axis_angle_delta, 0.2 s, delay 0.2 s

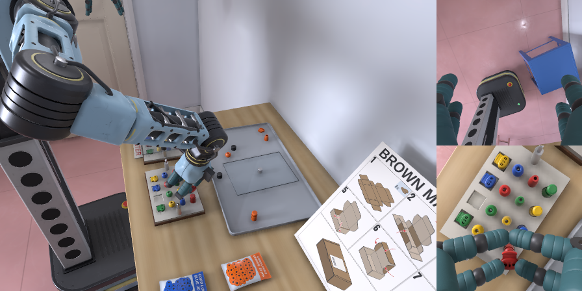R 271 -402 62, -14 31 -94, 90 43 1, 0, tips 19 -7 108, 19 7 108, -19 13 109, -19 -13 109. L 276 478 247, 0 0 -100, 93 -38 0, 112, tips 19 66 131, 19 -66 131, -19 -66 131, -19 66 131. Base. Camera 99 -921 660, 34 68 -65, 90 -45 1

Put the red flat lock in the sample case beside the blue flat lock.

right position: -3.8 1.5 0.0; rotation: 0.01 0.02 1.00 20.6; thumb: 0.0 0.1 0.0; index: 0.0 -0.1 -0.1; middle: 0.0 -0.3 -0.2; ring: 0.0 0.4 -0.2
left position: 0.0 0.0 0.0
base: 0.0 0.0 0.0
